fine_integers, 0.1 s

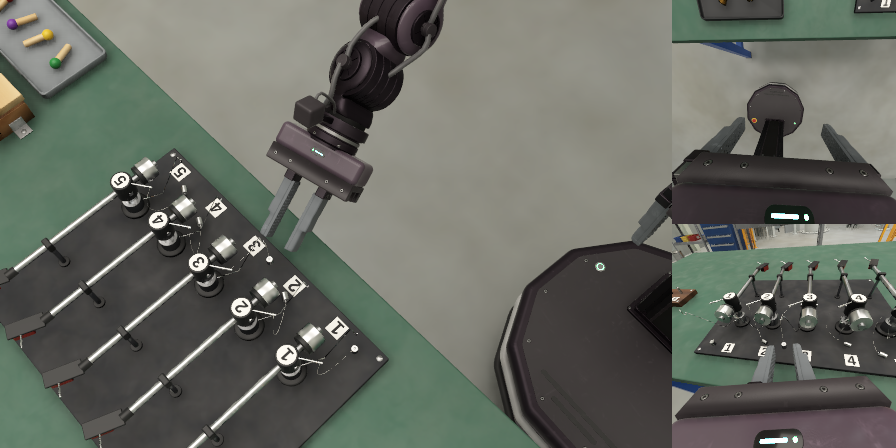R 535 -392 42, 82 27 -50, 31 -95 -1, 25. L 303 -55 203, 0 0 -100, 0 -100 0, 110. Camera 688 -66 796, -25 -36 -90, -79 61 -2
53466,-39231,4160,-25594,-3980,-14733,2492,30336,-5487,20288,-31396,11,27,11000

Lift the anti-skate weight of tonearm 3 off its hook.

54128,-39019,3745,-25652,-4073,-14799,2092,30294,-5509,20297,-31404,11,9,11000
